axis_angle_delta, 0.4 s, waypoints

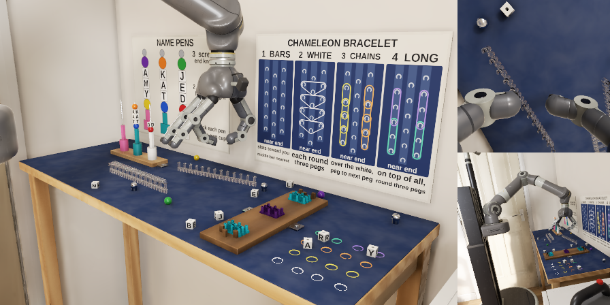R 591 -145 105, -8 -4 -100, -88 47 5, 24, tips 0 -25 157, 30 125 157, 0 22 160, -30 125 157. Base. Camera -156 -706 336, 78 57 -26, 59 -81 0

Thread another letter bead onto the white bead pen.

position: -1.3 -9.9 -8.0; rotation: -0.06 0.04 -1.00 24.0; gripper: 2.4; thumb: 0.0 0.0 0.0; index: 0.0 0.1 0.1; middle: 0.0 0.0 0.0; ring: 0.0 0.0 0.0
base: 0.0 0.0 0.0
